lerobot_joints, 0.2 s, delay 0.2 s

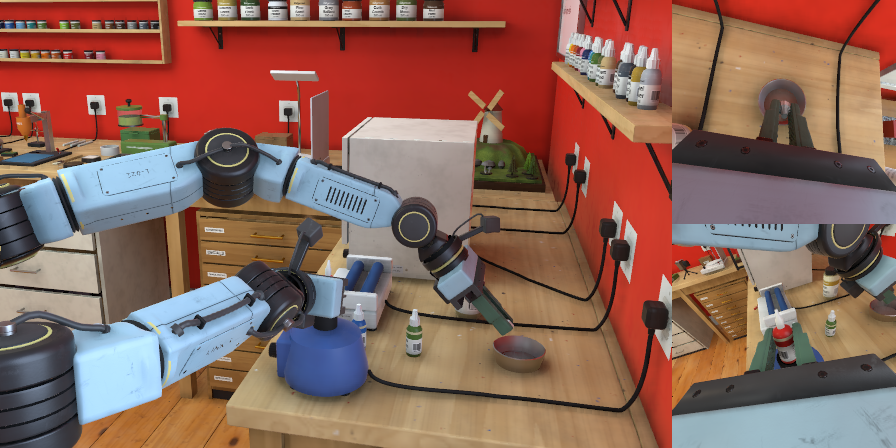R joints 91 -17 -99 59 126 -11 148, 452 357 1006, 14 95 -29, 99 -15 1, 24. L joints 106 40 -139 49 131 -29 172, 705 462 925, 68 -1 -73, -4 -100 -2, 14. Torso joints 203. Camera 657 -485 1376, -21 93 -30, 97 22 0
{"right_j1.pos": 90.9, "right_j2.pos": -16.8, "right_j3.pos": -98.9, "right_j4.pos": 59.3, "right_j5.pos": 125.9, "right_j6.pos": -11.1, "right_j7.pos": 147.9, "right_grip.pos": 21, "left_j1.pos": 106.4, "left_j2.pos": 39.7, "left_j3.pos": -138.9, "left_j4.pos": 48.9, "left_j5.pos": 131.1, "left_j6.pos": -28.8, "left_j7.pos": 171.7, "left_grip.pos": 13, "t1.pos": 203.3}

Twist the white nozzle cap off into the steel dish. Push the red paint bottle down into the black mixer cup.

{"right_j1.pos": 87.5, "right_j2.pos": -15.9, "right_j3.pos": -96.6, "right_j4.pos": 60.0, "right_j5.pos": 124.9, "right_j6.pos": -9.6, "right_j7.pos": 144.7, "right_grip.pos": 0, "left_j1.pos": 101.6, "left_j2.pos": 38.7, "left_j3.pos": -134.6, "left_j4.pos": 44.5, "left_j5.pos": 130.8, "left_j6.pos": -28.7, "left_j7.pos": 170.1, "left_grip.pos": 0, "t1.pos": 203.2}
